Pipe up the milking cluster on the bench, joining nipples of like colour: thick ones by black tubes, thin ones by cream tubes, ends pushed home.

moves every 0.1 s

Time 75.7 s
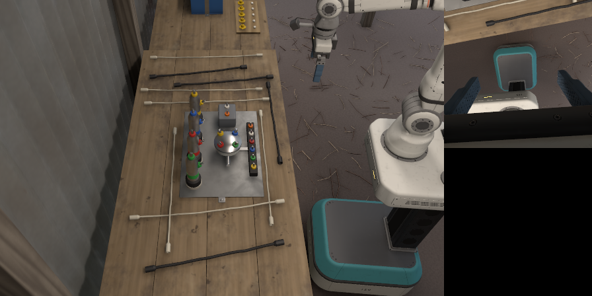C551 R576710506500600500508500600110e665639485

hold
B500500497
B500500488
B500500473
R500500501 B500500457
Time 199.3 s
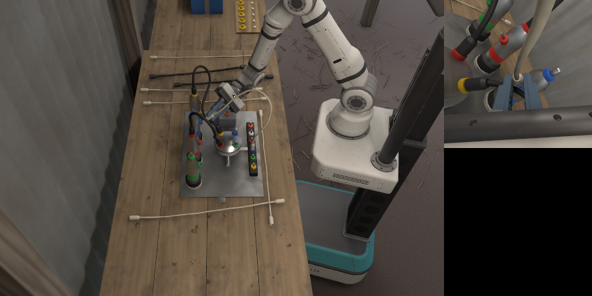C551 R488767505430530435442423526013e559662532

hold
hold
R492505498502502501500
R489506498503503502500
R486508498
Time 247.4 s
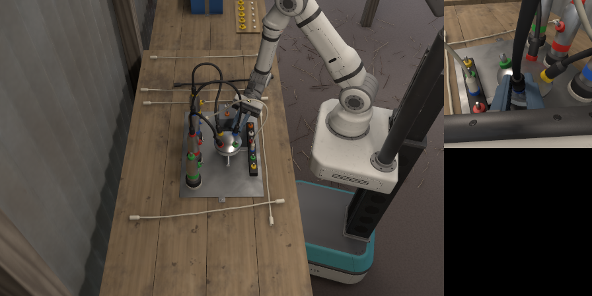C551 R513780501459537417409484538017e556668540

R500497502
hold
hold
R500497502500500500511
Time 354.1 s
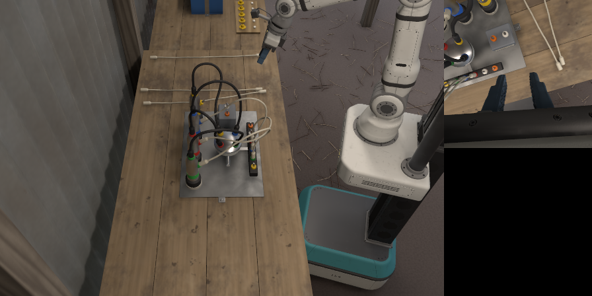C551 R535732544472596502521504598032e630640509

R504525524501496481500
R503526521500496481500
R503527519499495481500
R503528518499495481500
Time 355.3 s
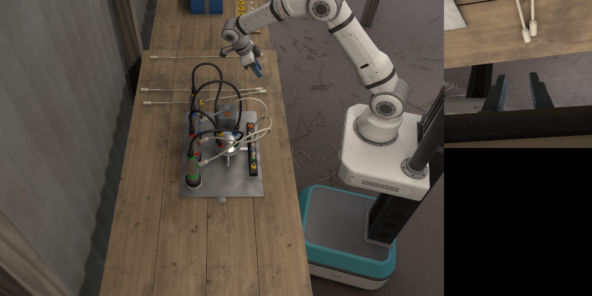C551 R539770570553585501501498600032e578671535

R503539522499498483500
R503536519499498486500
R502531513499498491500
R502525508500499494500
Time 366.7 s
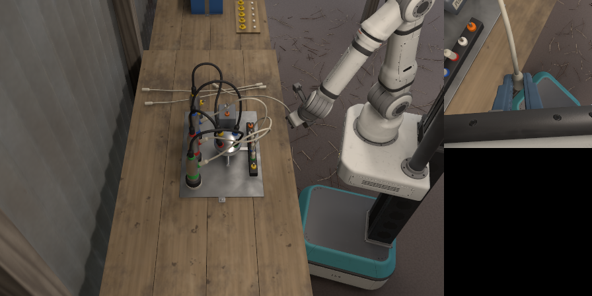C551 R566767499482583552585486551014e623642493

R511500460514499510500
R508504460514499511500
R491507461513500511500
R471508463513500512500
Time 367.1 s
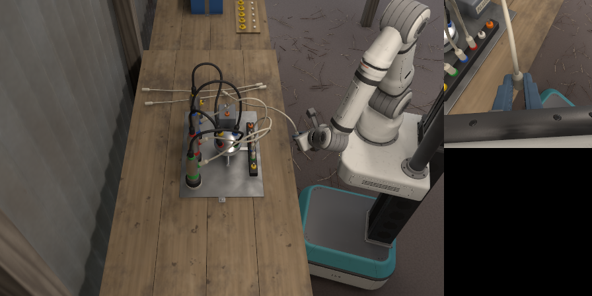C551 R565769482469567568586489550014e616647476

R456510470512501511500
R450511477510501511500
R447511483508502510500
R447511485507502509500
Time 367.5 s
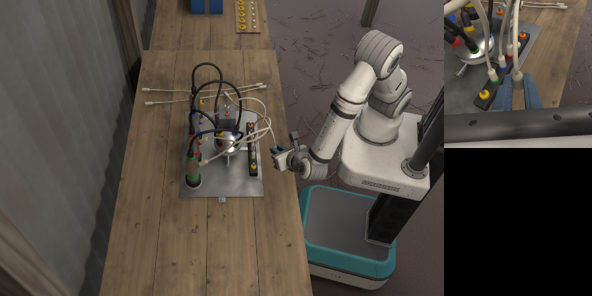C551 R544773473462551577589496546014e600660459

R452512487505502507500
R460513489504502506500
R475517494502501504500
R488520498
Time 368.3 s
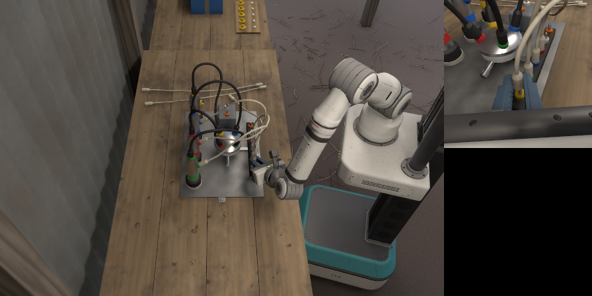C551 R529783468461544581590500544014e586676451

hold
hold
hold
hold
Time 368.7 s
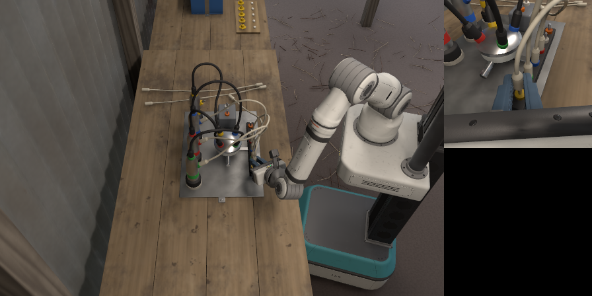C551 R529783468461544581590500544014e586676451

R500500501
R500501502501500501500
R500505501
R500509500
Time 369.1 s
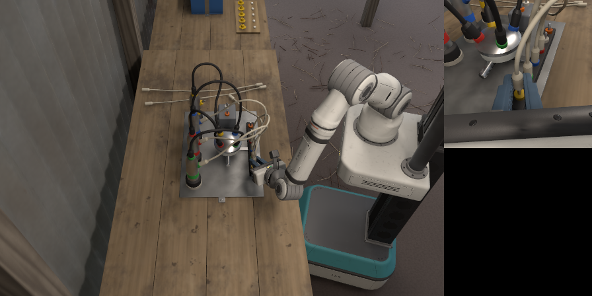C551 R529783469460543581590501544014e586677450

R500512500
R500512501
R500513500
R500516501
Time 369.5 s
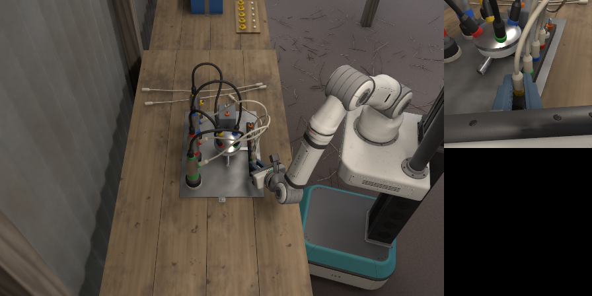C551 R529787469460541582590501544014e584680448

R500517501
R500518501
R500515501
R500514501
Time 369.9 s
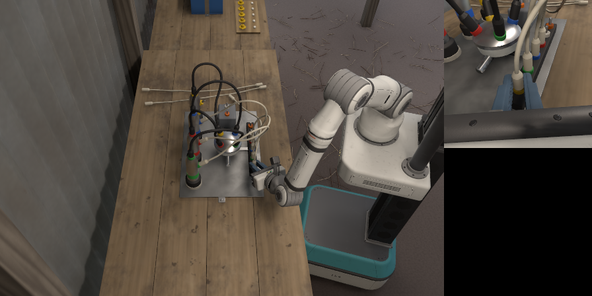C551 R529789469459539582590502544014e583682447

R500509501
R500504501
R500500501
R500497501
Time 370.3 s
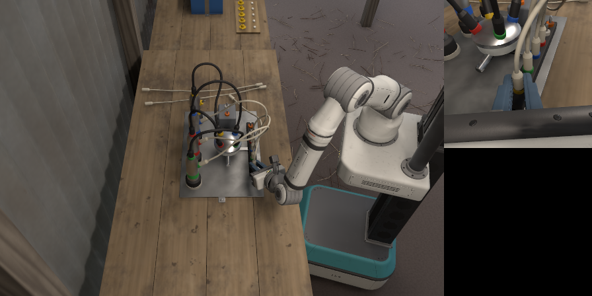C551 R529789469460542582590501544014e583681448

hold
hold
hold
R500497500
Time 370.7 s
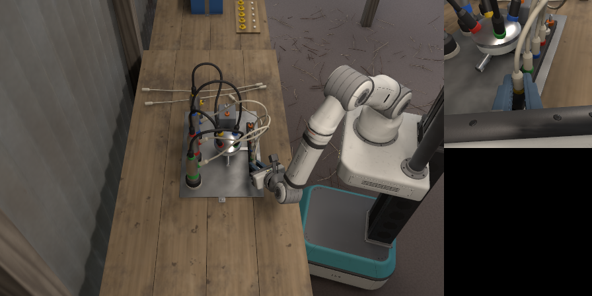C551 R529789469460544581590501544014e584680449

R500497500501500500510
hold
hold
hold
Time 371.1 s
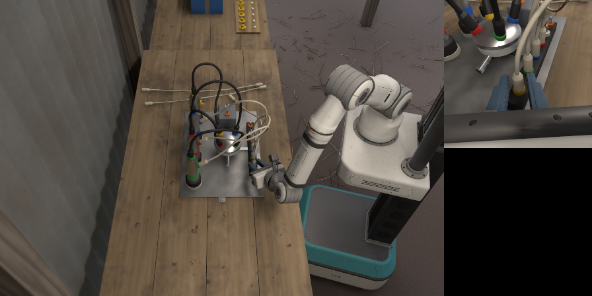C551 R529788469460543581590500544024e584680449

R500500500500500500500
hold
hold
hold
R506497491500499500500
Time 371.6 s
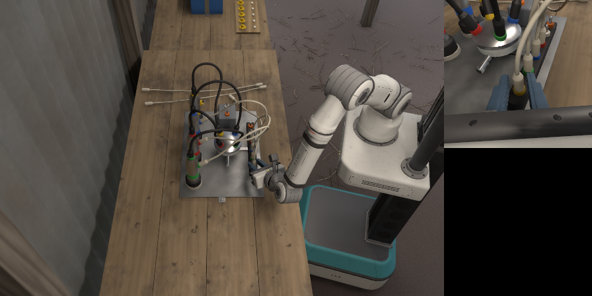C551 R529788469460543581590500544024e584680449

R511491482500498499508
R518481483501494494500
R522473491502491489500
R524468498502489486500
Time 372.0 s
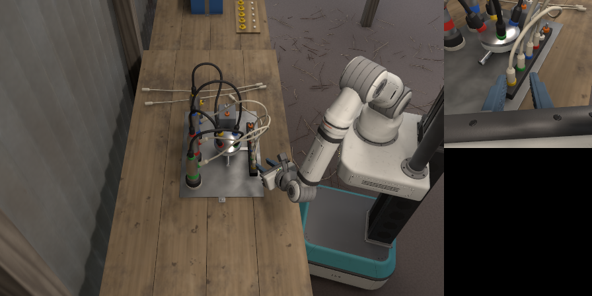C551 R536781463458546578586492551032e592673449

R523468501502488485500
R522469503502487485500
R521471503502487486500
R520472503502487486500
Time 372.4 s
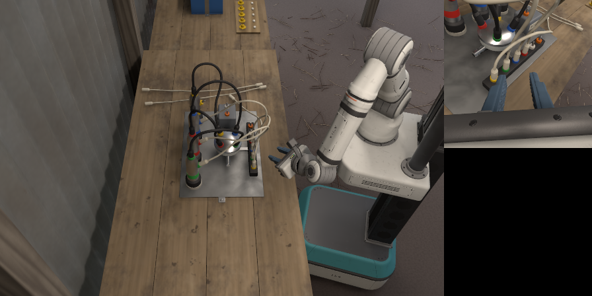C551 R546767464454553571571474565032e605658459

R519472503502487486500
R519472505502486487500
R517472508501485488500
R515472512501486487500
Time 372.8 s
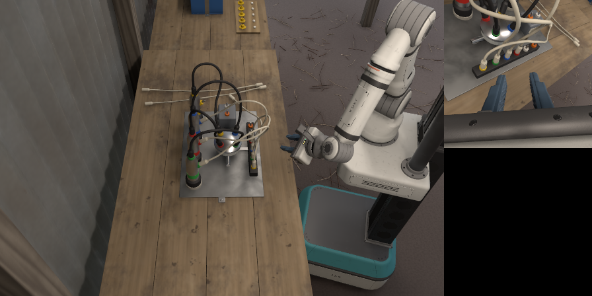C551 R554754466450562561546459579032e619647473

R512472518501486487500
R506473526501486486500
R501475533502487486500
R495481538504489485500
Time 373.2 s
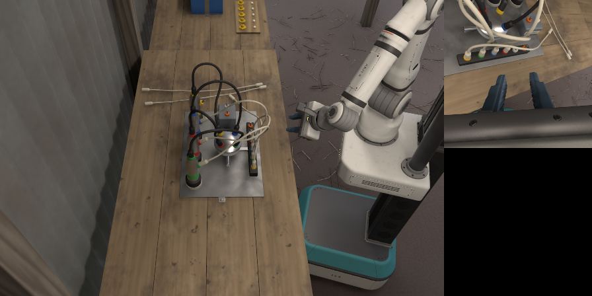C551 R557743479453571553520451585032e634640492

R490486539505489485500
R486491538505489485500
R485493538505488485500
R484494537505487485500
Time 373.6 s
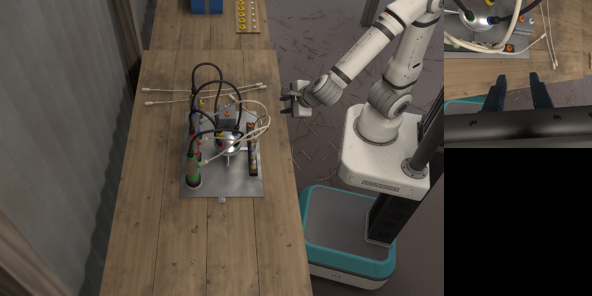C551 R551739495461577550494443582032e640639500

R484495536505487486500
R484495536505486487500
R484495535505485488500
R485495535505485489500
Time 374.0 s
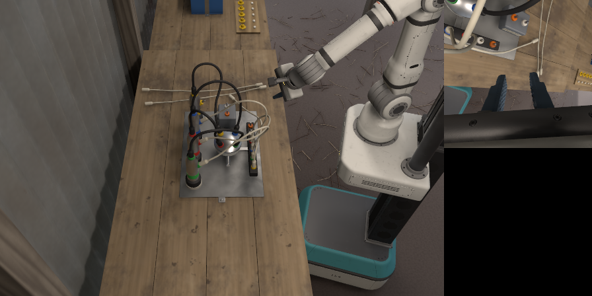C551 R544737510466581548466442574032e640639501

R485495534506485489500
R485495534506484490500
R485496533505483491500
R486498533505483491500
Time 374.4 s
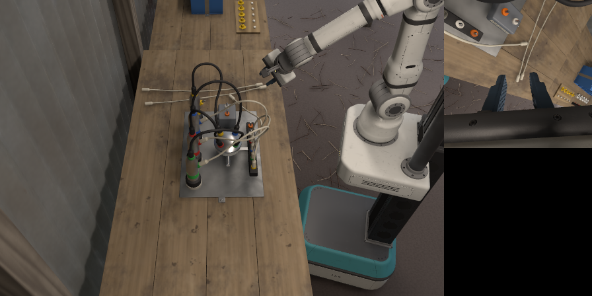C551 R539736523467582546445444561032e637639502

R485500532506484490500
R485503530506484490500
R485506529505483491500
R486510527505483491500
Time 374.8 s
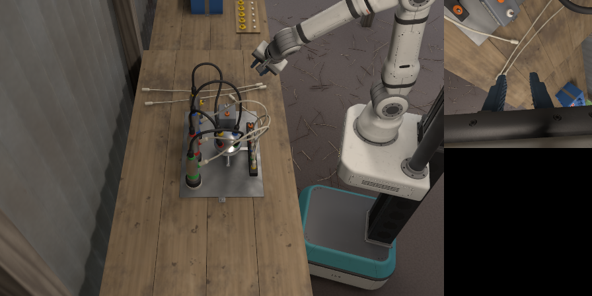C551 R532737536468584544424449541032e630640504

R486513525505484490500
R486516523505484490500
R487518521504484490500
R488520518503483490500
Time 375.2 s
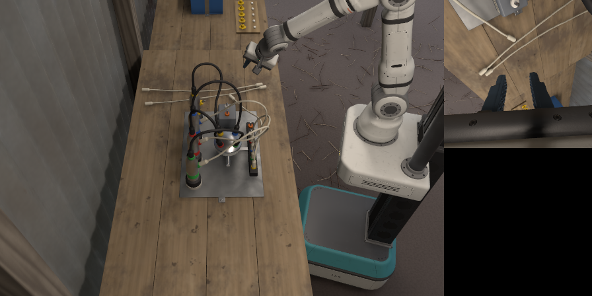C551 R526745547471586542409462515032e620642507

R489523515503483490500
R489525514503483491500
R490526512503483491500
R490527511503483491500
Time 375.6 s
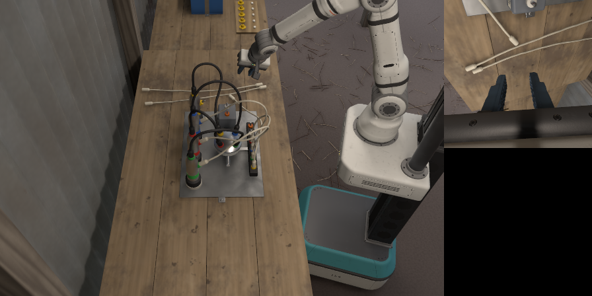C551 R521756553473588538404475490032e609646512

R490528511502483491500
R490531511502483491500
R489532512502483492500
R488534512502483492500
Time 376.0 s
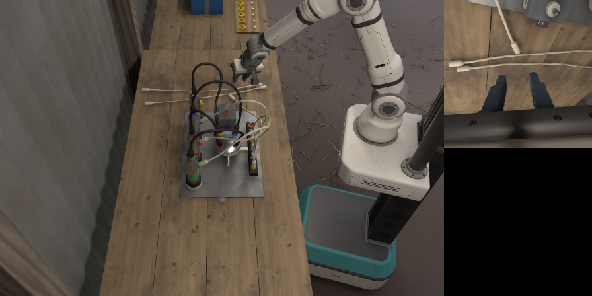C551 R516769558476591534407488465032e597652517

R487536513501483492500
R488537513501484493500
R488536513501485494500
R492531509501489495500
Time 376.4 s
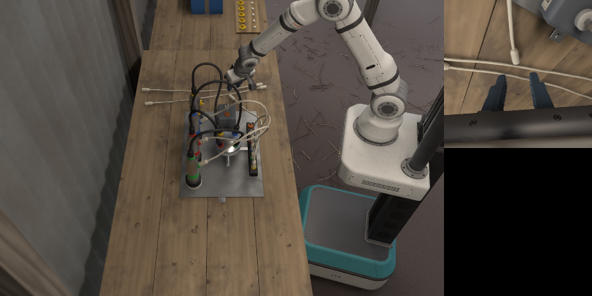C551 R511785564478593530417499445032e585661524

R495526505500494497500
R498515502
hold
hold
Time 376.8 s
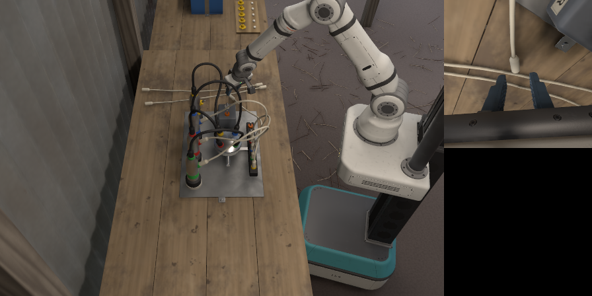C551 R510790565479593529418500442032e580666526

hold
R502506501504500503500
R503513502507500505500
R502516500506500504500
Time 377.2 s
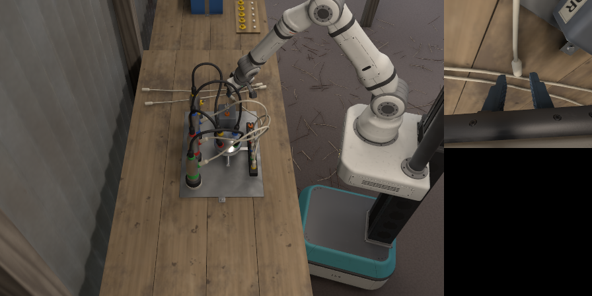C551 R511794565475590536418500442032e579667526

R500516500503500502500
R500515500501500501500
R501513500
R501508500
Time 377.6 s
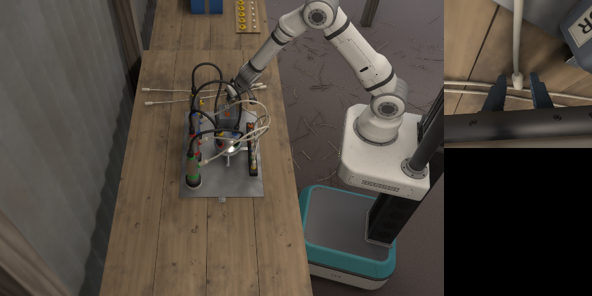C551 R511800565474589537418500442032e575670526

hold
hold
R500499500500500500468
hold
hold
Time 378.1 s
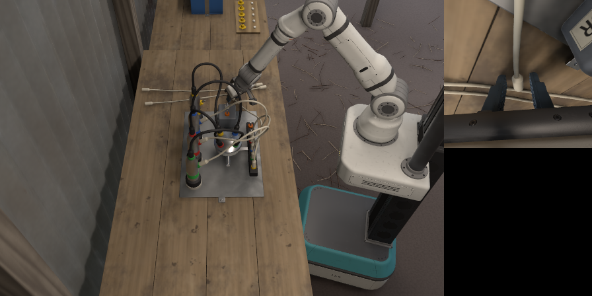C551 R511800565474589537418500442029e575671526

hold
hold
hold
hold
hold
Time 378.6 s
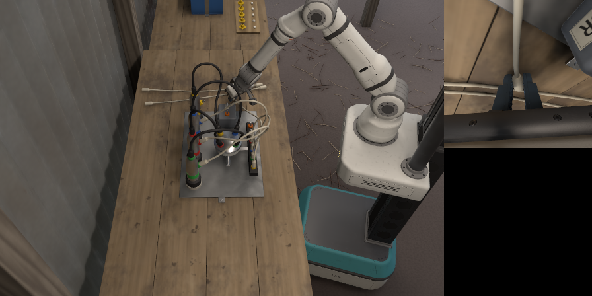C551 R511800565474589537418500442014e575671526

R500490500500500501500
R500479500499500503500
R501472499496501507500
R500472499493501511500
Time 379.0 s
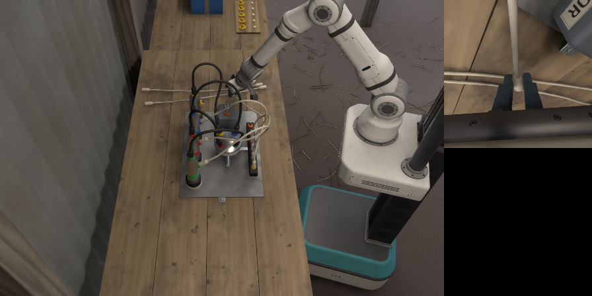C551 R511793565469588535418494443014e580666526

R499473499491501514500
R500475498489501514500
R501481496490501511500
R499486498493501508500
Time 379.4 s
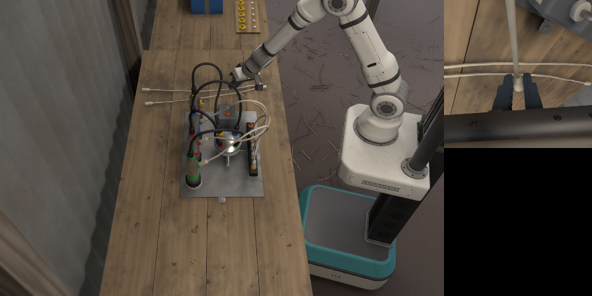C551 R510782564453585524421471446014e589659527

R498489500495501507500
R498489499495501507500
R499487497493501509500
R498484495490500511500
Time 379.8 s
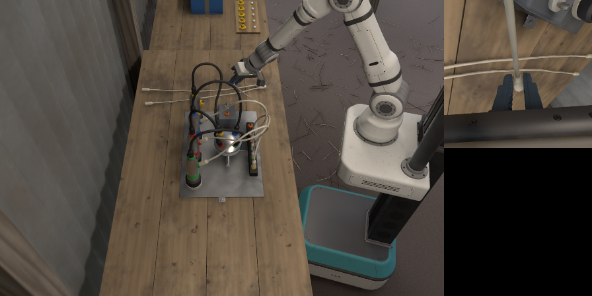C551 R510777564444581517424458451014e593657528

R496482494488500513500
R495481492486499512500
R494483490485498511500
R494485489485498510500
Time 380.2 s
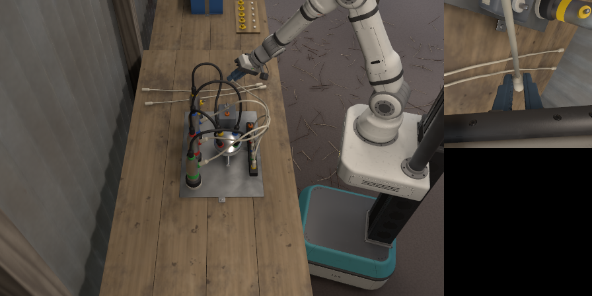C551 R508770561431572501434437460014e598655530

R494487487484497508500
R494488486483496507500
R494490485483495506500
R495491485483494505500
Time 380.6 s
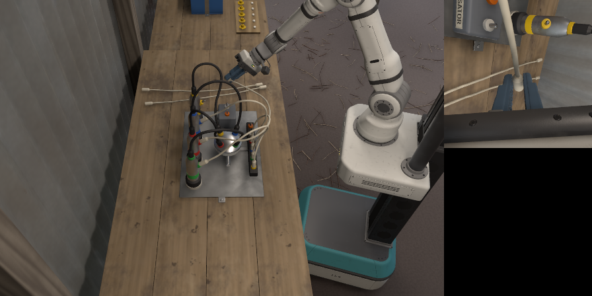C551 R505765556424563484442423472014e598656534

R495492484483493503500
R496492483483493502500
R496494483483492501500
R495494483484491500500
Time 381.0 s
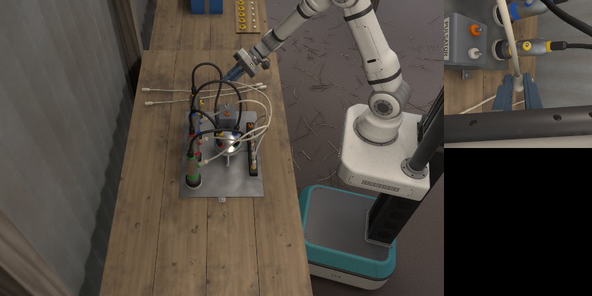C551 R503762548425552459448415488014e595660538

R495495483485490499500
R494496482485489499500
R493498482486488499500
R492499482487487498500
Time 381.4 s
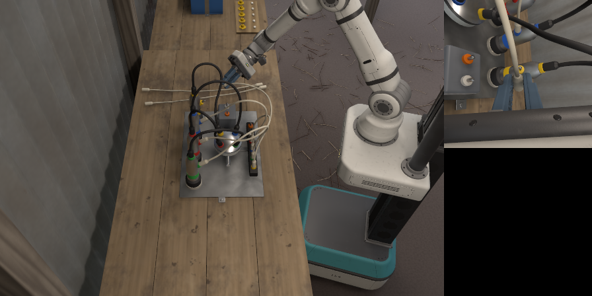C551 R500760540434542437448415498014e588666542

R491501482488486497500
R489503482489486497500
R488505483490486497500
R487506484492487498500
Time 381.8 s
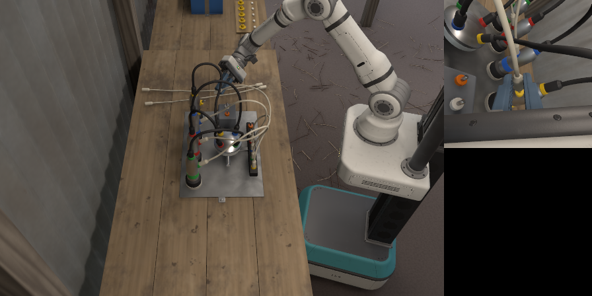C551 R495761532451533419444417501014e579676545

R485508489495491499500
R483510495498495499500
R487509498
R494504500
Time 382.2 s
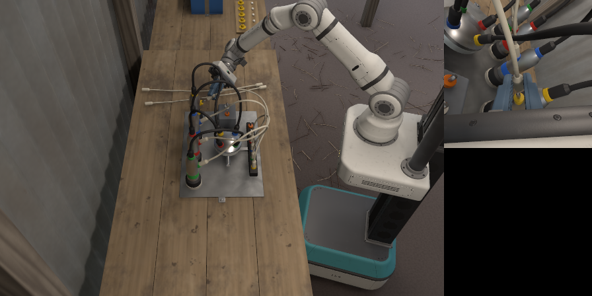C551 R489765529460530413442418499014e572685545

hold
hold
R500500500
R498502501
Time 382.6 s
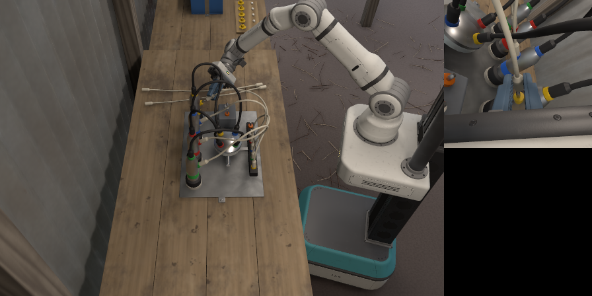C551 R489765529459530414443418499014e571685545

R497505503
R494506502
R492506501
R491506499
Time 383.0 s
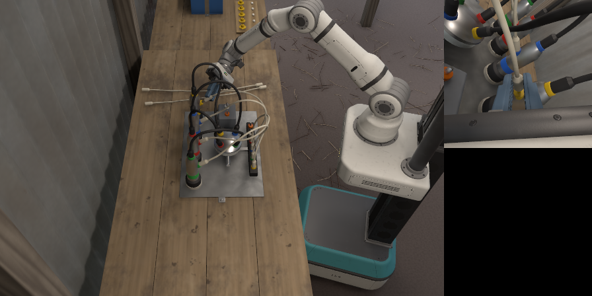C551 R486768530459530414443418499014e570688546

R490507499
R488508500
R486510499
R484511499
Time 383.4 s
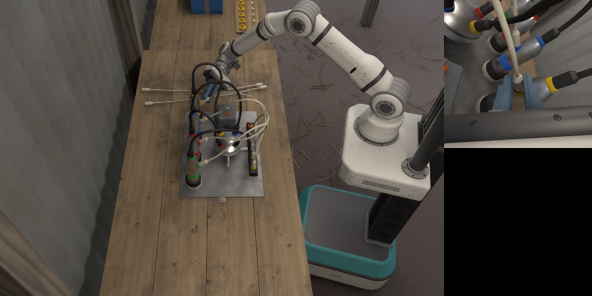C551 R484770530461529413443418499014e567693546

R484511499
R483511500
R484511500
R490506500
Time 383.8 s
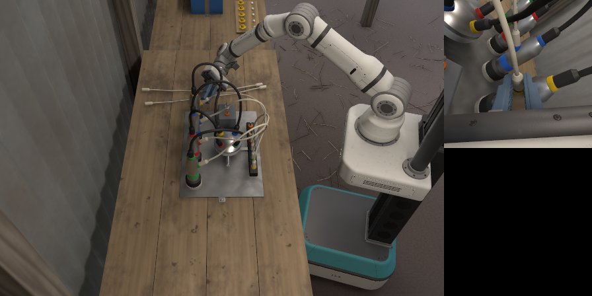C551 R483770530462528412443418499014e566695547

R496502500
R499500500
R502498500
R503497500
